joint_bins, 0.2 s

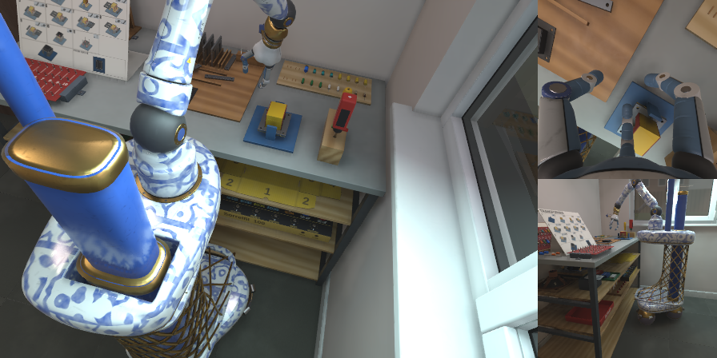R joints 8 31 -16 101 34 48 46, 546 -107 988, 19 23 -95, 1 -97 -23, 63, tips 0 -46 147, 31 18 147, -32 18 147. Torso joints 585. Base. Camera -395 -291 1628, 62 6 -78, 22 -97 10

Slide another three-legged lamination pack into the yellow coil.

111 133 132 121 133 109 144 73 128 135 128 123 125 128 133 125 128 128 128 128 128
